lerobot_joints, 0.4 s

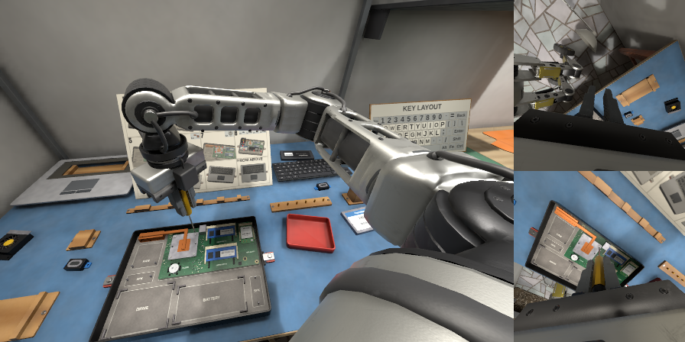R joints 85 33 -77 109 -91 101 57, 400 -101 123, 0 0 -100, 31 -95 0, 16. L joints 133 78 -110 133 -68 101 155, 289 289 196, 0 0 -100, 99 16 0, 16. Torso joints 302. Base. Head -39 39. Camera 107 -54 425, 60 -49 -63, -63 -78 0
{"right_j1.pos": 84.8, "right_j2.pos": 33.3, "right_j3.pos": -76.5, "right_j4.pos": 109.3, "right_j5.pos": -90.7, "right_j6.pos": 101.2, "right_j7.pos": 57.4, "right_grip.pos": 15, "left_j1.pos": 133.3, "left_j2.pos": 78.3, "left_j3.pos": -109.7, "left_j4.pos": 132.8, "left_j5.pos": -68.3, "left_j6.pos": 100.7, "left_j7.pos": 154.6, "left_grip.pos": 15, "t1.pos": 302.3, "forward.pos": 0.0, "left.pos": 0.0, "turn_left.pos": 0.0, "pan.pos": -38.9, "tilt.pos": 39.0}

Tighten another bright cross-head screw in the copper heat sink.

{"right_j1.pos": 83.9, "right_j2.pos": 33.3, "right_j3.pos": -77.0, "right_j4.pos": 109.2, "right_j5.pos": -91.6, "right_j6.pos": 100.7, "right_j7.pos": 34.0, "right_grip.pos": 0, "left_j1.pos": 133.3, "left_j2.pos": 78.3, "left_j3.pos": -109.7, "left_j4.pos": 132.8, "left_j5.pos": -68.3, "left_j6.pos": 100.7, "left_j7.pos": 154.6, "left_grip.pos": 15, "t1.pos": 302.3, "forward.pos": -0.1, "left.pos": 0.0, "turn_left.pos": 0.0, "pan.pos": -38.8, "tilt.pos": 39.0}
